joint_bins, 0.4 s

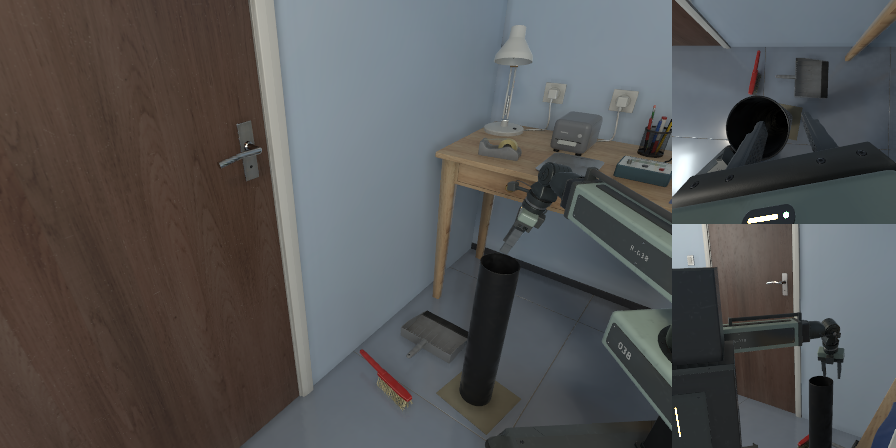R joints 86 15 16 -79 -57, 161 -576 646, 29 -16 -94, -50 -86 0, 55. Torso joints 387. Camera 691 477 1350, 0 -87 -50, -100 3 -4

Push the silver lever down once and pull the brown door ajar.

130 126 132 130 126 127 160
